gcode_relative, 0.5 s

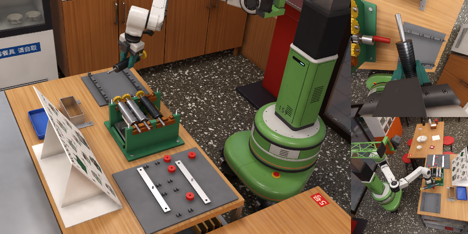R 854 -112 1008, 10 -21 -97, 40 -88 23, 34. Base. Camera 1450 1349 1953, -40 -68 -61, -89 46 6

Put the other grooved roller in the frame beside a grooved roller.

G91 G1 X-18.2 Y127.9 Z9.2 A-17.6 B-8.8 C36.5 S0.0
